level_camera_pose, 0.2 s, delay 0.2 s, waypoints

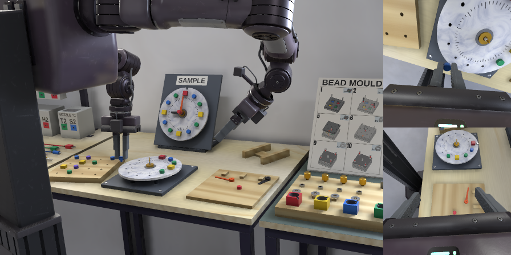R 71 382 1296, -64 72 27, 40 0 92, 110. L -250 475 1424, -8 99 -13, 97 4 -23, 14. Base. Camera 571, -2 27 96, 100 7 0
R518596574436572527540500592110 L438619606492599487597504477014 B500500500

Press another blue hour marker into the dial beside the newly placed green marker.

L457623597490597480589500455000 B501500500
